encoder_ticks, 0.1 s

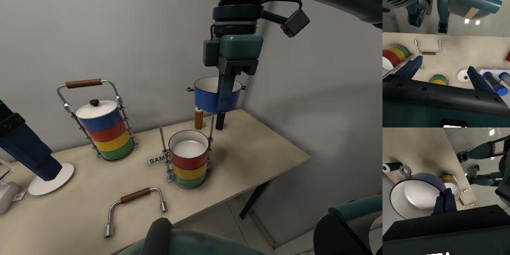R joints 132 38 -92 107 128 -103 -10, 346 -133 273, 0 -1 -100, -99 12 0, 4. L joints 149 56 -99 127 -39 102 -106, 241 198 263, 0 0 -100, 0 100 0, 110. Torso joints 259. Base. Camera 114 -17 400, 78 -16 -61, -20 -98 0
3547,2479,999,3261,3509,881,1929,4,3745,2683,921,3497,1603,3204,846,110,259,0,0,2048

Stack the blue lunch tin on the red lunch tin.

3534,2423,1034,3267,3522,898,1901,0,3745,2683,921,3497,1603,3203,845,110,259,0,0,2048
